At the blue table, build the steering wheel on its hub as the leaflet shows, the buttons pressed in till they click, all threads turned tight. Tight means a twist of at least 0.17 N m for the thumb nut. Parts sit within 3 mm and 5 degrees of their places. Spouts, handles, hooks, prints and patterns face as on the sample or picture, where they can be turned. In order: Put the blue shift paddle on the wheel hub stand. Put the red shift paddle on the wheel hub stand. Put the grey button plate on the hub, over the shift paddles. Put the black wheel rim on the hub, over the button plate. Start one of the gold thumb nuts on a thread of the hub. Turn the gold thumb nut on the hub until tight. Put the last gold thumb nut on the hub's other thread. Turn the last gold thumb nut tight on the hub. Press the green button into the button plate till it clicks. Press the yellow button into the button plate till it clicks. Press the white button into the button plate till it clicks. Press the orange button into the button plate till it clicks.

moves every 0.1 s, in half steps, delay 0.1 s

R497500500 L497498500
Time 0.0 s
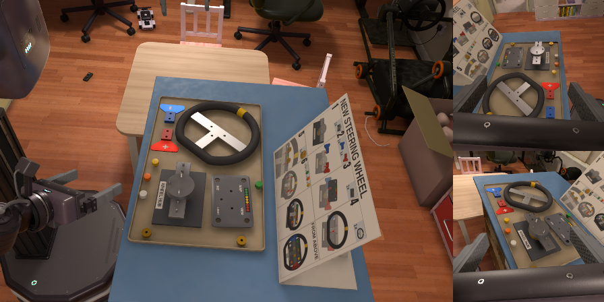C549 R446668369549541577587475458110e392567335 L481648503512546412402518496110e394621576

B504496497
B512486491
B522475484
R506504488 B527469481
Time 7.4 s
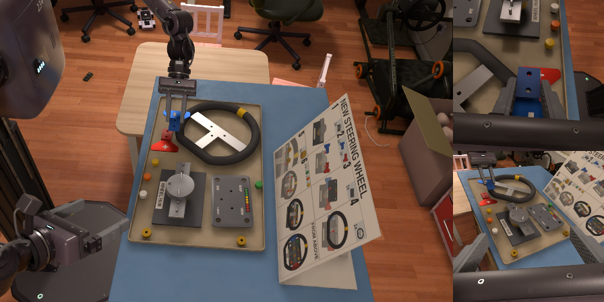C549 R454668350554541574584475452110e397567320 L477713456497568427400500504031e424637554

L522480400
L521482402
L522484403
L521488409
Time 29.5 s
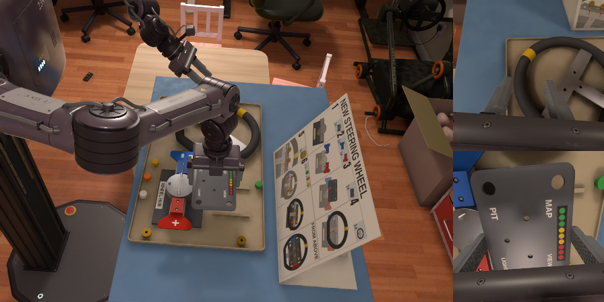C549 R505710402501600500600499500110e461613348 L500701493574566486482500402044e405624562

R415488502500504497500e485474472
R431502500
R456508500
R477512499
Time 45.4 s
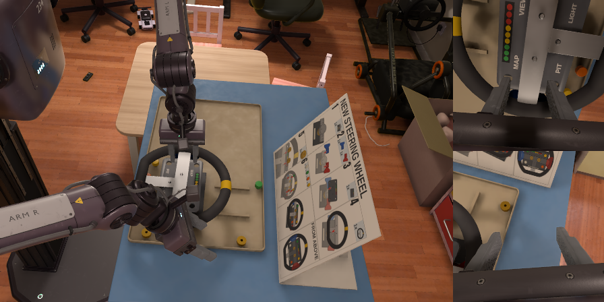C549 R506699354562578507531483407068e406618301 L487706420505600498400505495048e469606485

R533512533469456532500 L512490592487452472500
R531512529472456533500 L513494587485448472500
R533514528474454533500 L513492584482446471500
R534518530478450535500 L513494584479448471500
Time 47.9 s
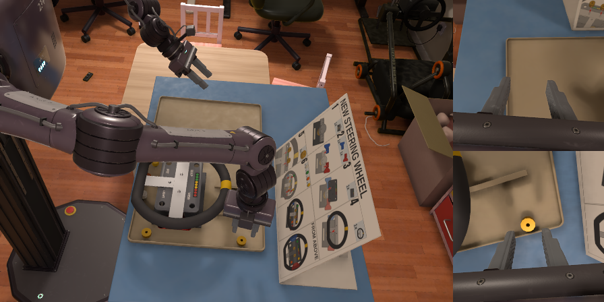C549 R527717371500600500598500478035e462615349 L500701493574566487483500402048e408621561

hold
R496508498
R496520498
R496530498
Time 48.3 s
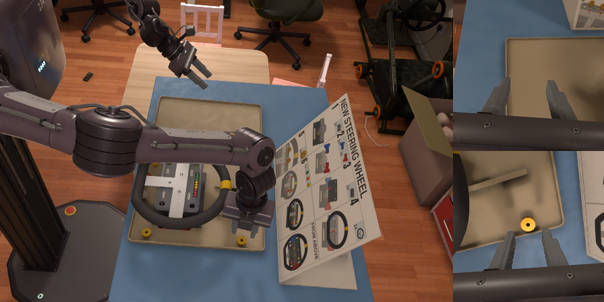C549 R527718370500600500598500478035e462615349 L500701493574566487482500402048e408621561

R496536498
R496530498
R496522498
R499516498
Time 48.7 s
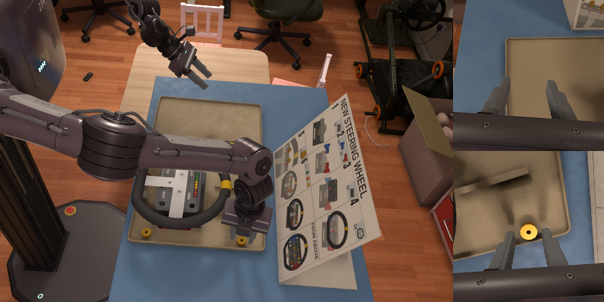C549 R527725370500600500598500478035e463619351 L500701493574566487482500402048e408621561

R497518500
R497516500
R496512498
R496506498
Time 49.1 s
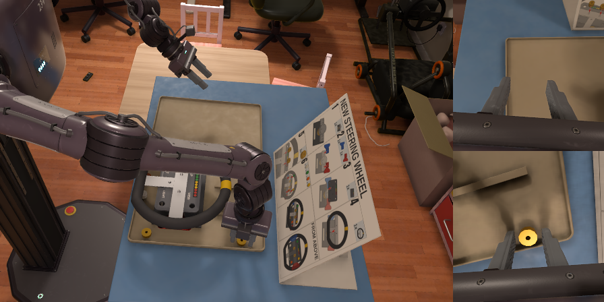C549 R527729370500600500598500478035e463622352 L500701493574566487482500402048e408621561

R496502498
hold
R496498498500500500465
hold
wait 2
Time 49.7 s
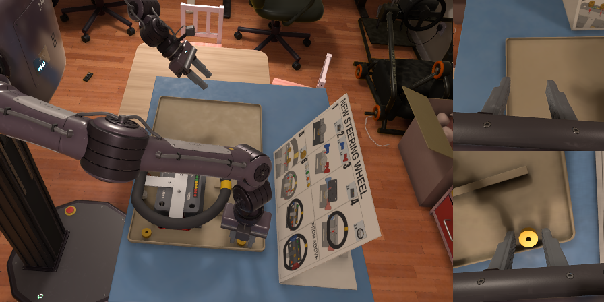C549 R527729370500600500598500478035e463623352 L500701493574566487482500402048e408621561

hold
hold
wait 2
R497486500
R497470500500498500500
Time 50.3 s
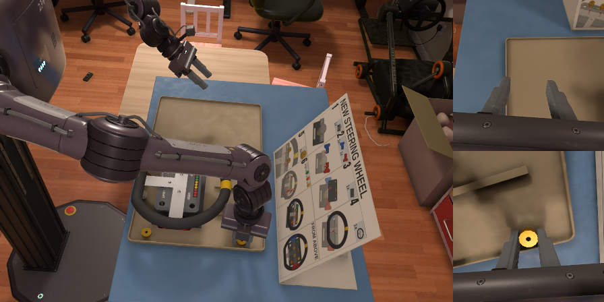C549 R527729370500600500598500478023e463623352 L500701493574566487482500402048e408621561

R493444500500494500500
R486426505500490500500
R475422510500482500500
R464430518500474500500
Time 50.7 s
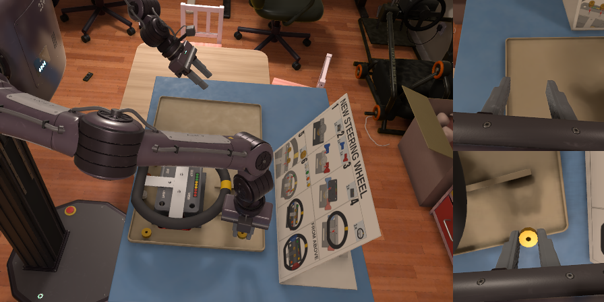C549 R526719371500600499598500482023e462615348 L500701493574566486482500402048e408621561

R451442525501470502500
R442454532501468502500
R432470536500466500500
R428482540500464500500
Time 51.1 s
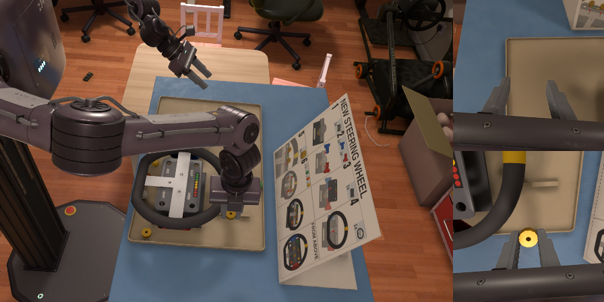C549 R518707376500600500600500501023e458605341 L500701493574566487482500402048e408621561

R425490544501464502500
R425496544501464502500
R421504544500466500500
R421508544500470500500
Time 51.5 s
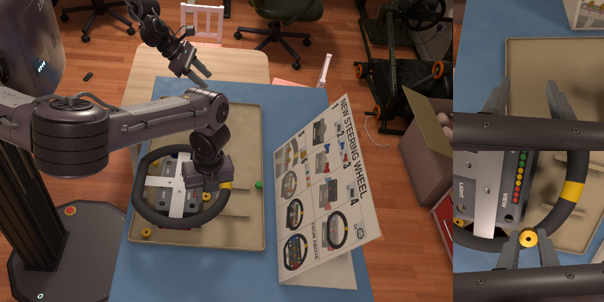C549 R500703386500600500595500531023e454601337 L500701493574566487482500402048e408621561

R432512536501480502500
R448516527501490502500
R469518515500496500500
R486516505
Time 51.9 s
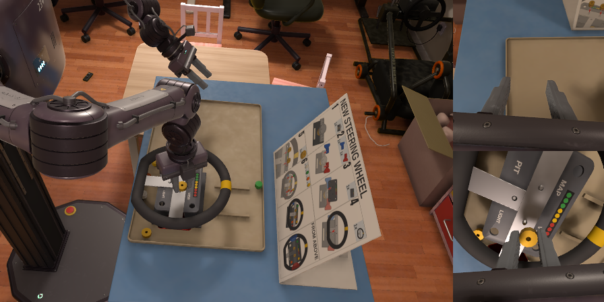C549 R486706395500600500589500546023e455601337 L500701493574566487482500402048e408621561

hold
R499502498
hold
hold
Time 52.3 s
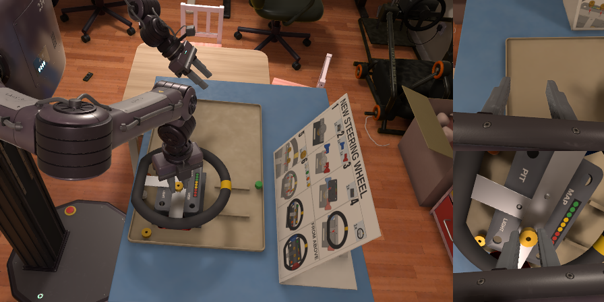C549 R485709395500600500588500547023e455603338 L500701493574566487482500402048e408621561

R498500497
R500502497
R500506497e502498503
R498506497e502500503
R496506498e502502503
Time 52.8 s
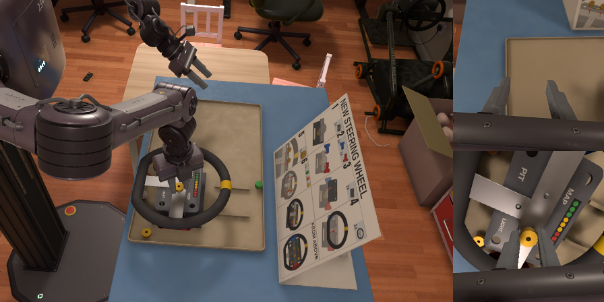C549 R485709395500600500588500547023e455603338 L500701493574566487482500402048e408621561

R497506500
hold
hold
hold
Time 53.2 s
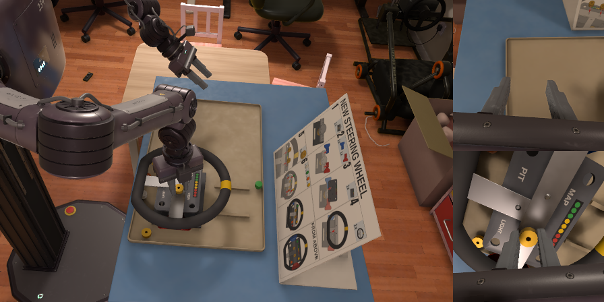C549 R485711395500600500588500547023e456603339 L500701493574566487482500402048e408621561

R499502498501516502500
R499502498501536502500
R499502498500566500500
R499502498500590500500
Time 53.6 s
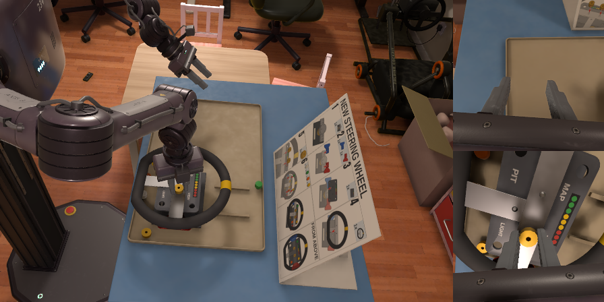C549 R485711395500600500594500535023e456604338 L500700493574566487482500402048e408621561

R499502498502602499500
R499502498502606499500
R499502498500604500500e500518497
R499502498500604500500
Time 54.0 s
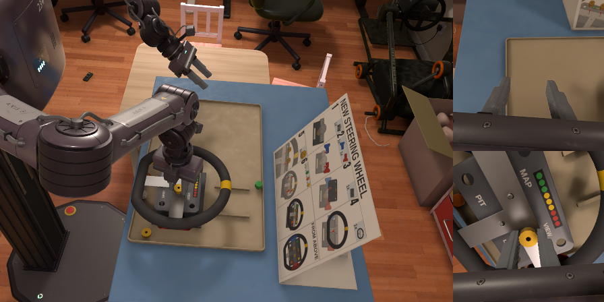C549 R485711395500600500589500455023e455609336 L500701493574566487482500402048e408621561

R499502498500606500500
R499502498500606500500
R499502498500606500500
R499502498500604500500
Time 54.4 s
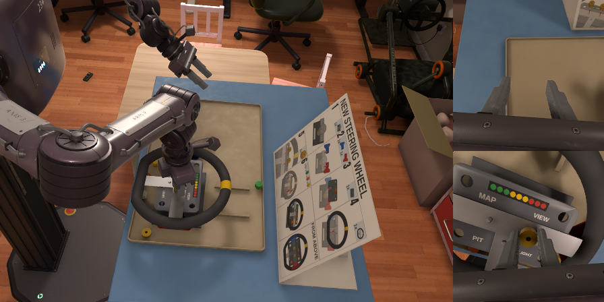C549 R485711395500600500531500405023e455613334 L500701493574566486482500402048e408621561

R500502497500604500500e500512500
R500502497500604500500e502492503
R500502497500606500500 L499500498
R500502497500606500500e500506500
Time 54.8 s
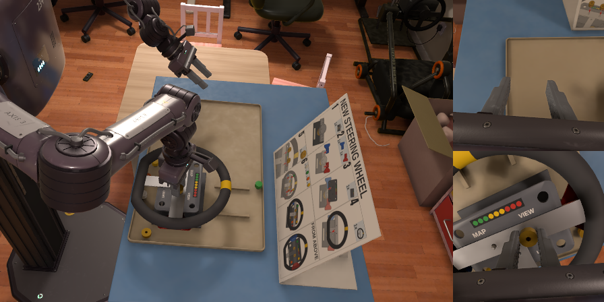C549 R485711395500600500456500410023e454615334 L500700493574566487483500402048e408621561

R500502497500604500500e501500502
R499502496500604500500e501498502
R499502496500606500500
R499502496500606500500e501498504
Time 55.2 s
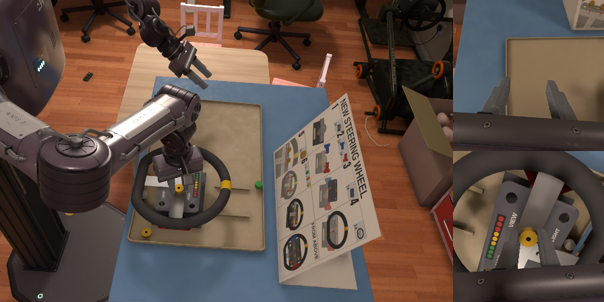C549 R485711396500600500405500468023e454615334 L500701493574566487483499402048e408621561

R499502496500604500500
R498502497500604500500e500508500
R498502497500604500500e502494503
R498502497500604500500
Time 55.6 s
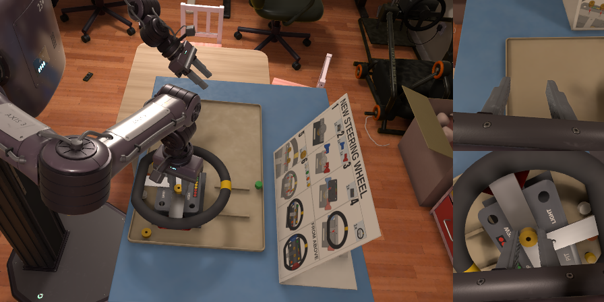C549 R485711396500600500411500545023e454616333 L500701493574566486482499402048e408621561

R498502497500604500500e500508500
R498502497501600502500e501496502
R498502497501578502500
R498502497500550500500
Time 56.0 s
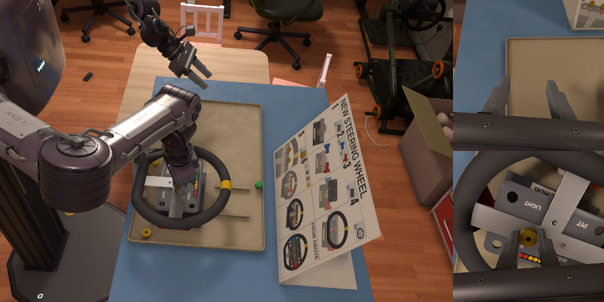C549 R485711395500600500465500594023e454615334 L500701493574566487482500402048e408621561

R498502497500524500500
hold
hold
R498502497500484500511
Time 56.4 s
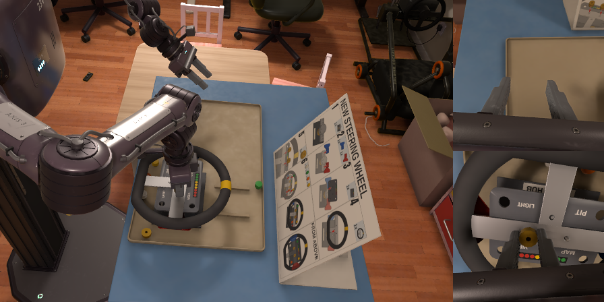C549 R485711395500600500481500598023e454616334 L500701493574566487482500402048e408621561

R498502497500462500500
R498502497500432500500e502488503
R498500497500404500500
R497498500500392500500e505476511
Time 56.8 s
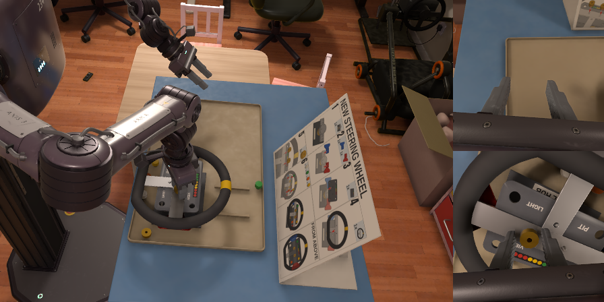C549 R485711395500600500455500589034e454615334 L500701493574566487482500402048e408621561

R497498500500392500500
R497498500500392500500
R499498498500392500500e503478508
R499498498500392500500
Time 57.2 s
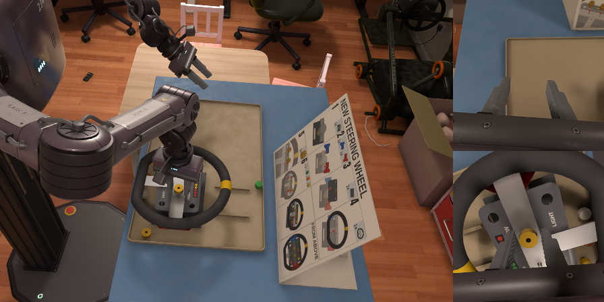C549 R485711395500600500404500528034e455610336 L500701493574566486482500402048e408621561

R497498500500394500500e504476512
R496498498502394499500
R499498498502392499500
R499500498500392500500e504476517
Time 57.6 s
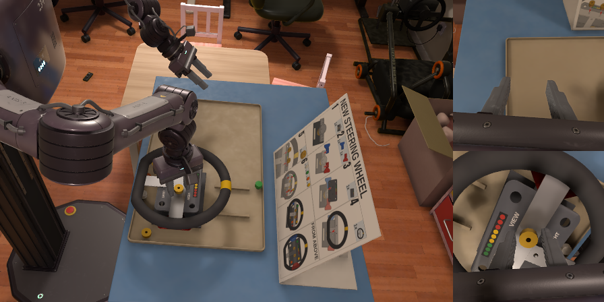C549 R485711395500600500419500441034e455605337 L500701493574566487482500402048e408621561

R498500497500392500500
R497498500500392500500
R497498500500392500500e502494506
R499498498500392500500
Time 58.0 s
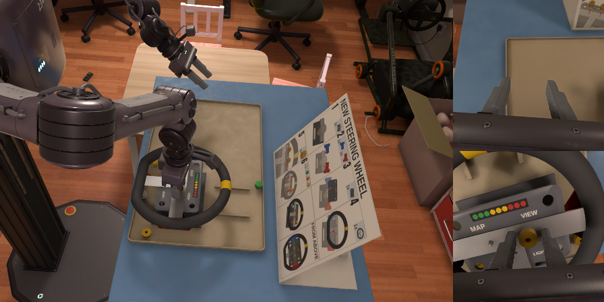C549 R485711395500600500489500401034e456600340 L500701493574566487482500402048e408621561

R498500497502392499500e500504500
R499500498502394499500
R498500497500394500500e502502503
R499498498500392500500
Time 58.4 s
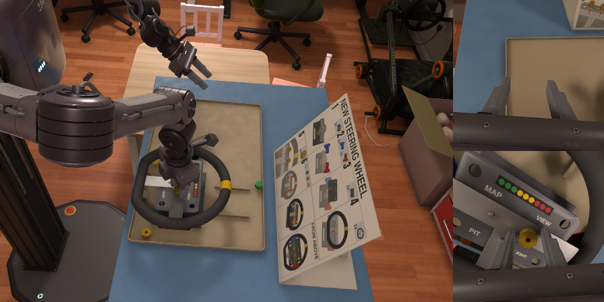C549 R485711395500600500564500423034e456599341 L500701493574566487482500402048e408621561

R497500500500396500466e502506499
R496498498500422500500
R498500497500454500500
R499500498500492500500
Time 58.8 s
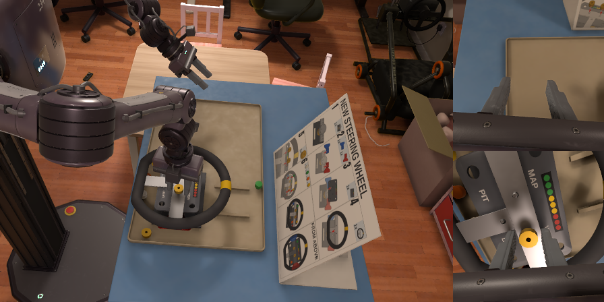C549 R485711395500600500598500479034e456599341 L500701493574566487482500402048e408621561

R499500498500526500500
R499500498502562499500
R499500498500588500500
R499500498500598500500
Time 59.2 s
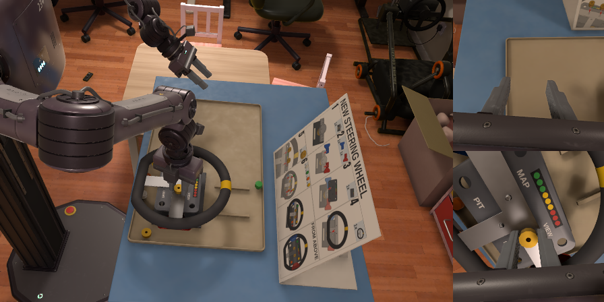C549 R485711395500600500588500452024e456601340 L500701493574566486482500402048e408621561

R499500498502600499500
R499500498500600500500
R499500498500600500500
R499500498500600500500e499518491
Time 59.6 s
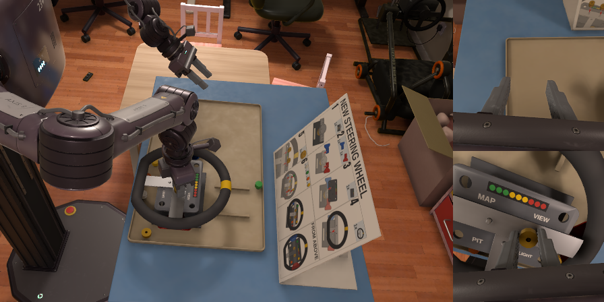C549 R485711395500600500531500405024e455607337 L500701493574566487482500402048e408621561

R499500498500600500500
R499498498500600500500
R499498498500600500500
R499498498500600500500e500516500
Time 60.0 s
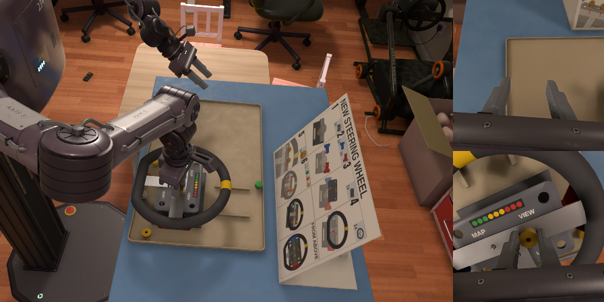C549 R485711395500600500457500410024e455611335 L500701493574566487482500402048e408621561

R499498498500600500500
R498498497500600500500
R498498497500600500500
R498498497500600500500e502498506
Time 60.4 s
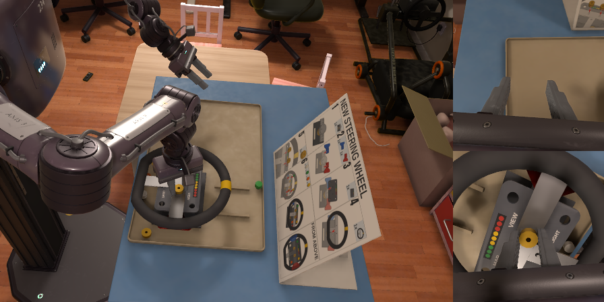C549 R485711396500600500407500464024e454616334 L500701493574566486482499402048e408621561

R498498497500600500500e504490509
R498498497500600500500
R498498497500600500500e502498506
R498498497501600502500e502496506
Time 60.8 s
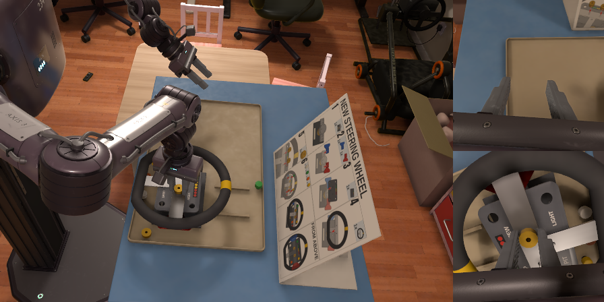C549 R485711395500600500408500538024e454616333 L500701493574566487483500402048e408621561

R498498497501600502500
R498498497501600502500e502496506
R498498497501596502500
R498498497501574502500e500502500
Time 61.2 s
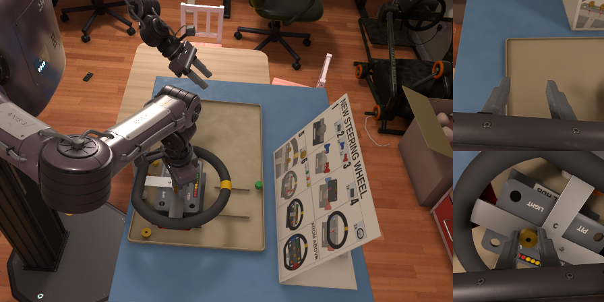C549 R485711395500600500459500591024e454616334 L500700493574566486482499402048e408621561

R498498497500548500500
R498498497501524502500
hold
hold
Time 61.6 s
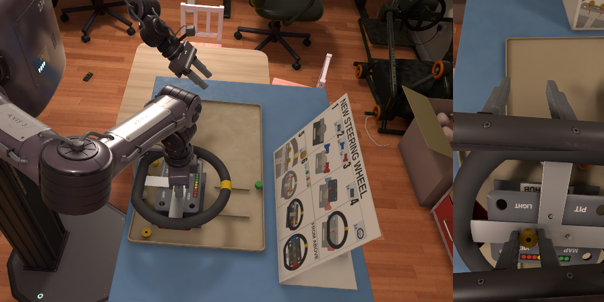C549 R485711395500600500489500599024e454616334 L500701493574566486482499402048e408621561

R498498497500484500510
R498498497500462500500
R498498497501434502500
R498498497500412500500e503480505
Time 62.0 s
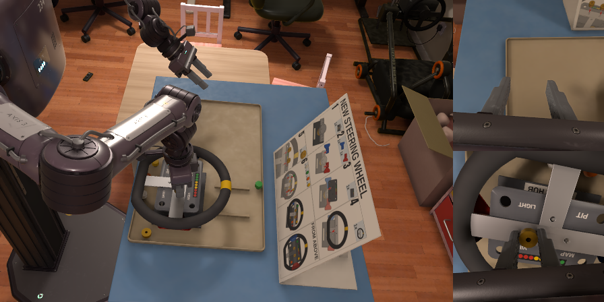C549 R485711395500600500471500596024e454616334 L500701493574566487482500402048e408621561

R498498497500400500500
R497498500501398502500
R497500500501400502500e504480509
R497500500500400500500
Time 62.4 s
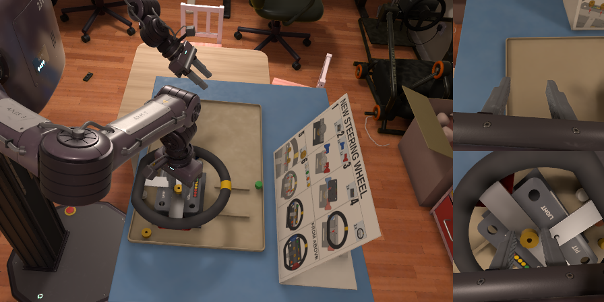C549 R485711395500600500414500551034e455612335 L500701493574566487482500402048e408621561

R497498500500400500500
R497498500500400500500e504476512
R499498498502400499500
R498498497502400499500
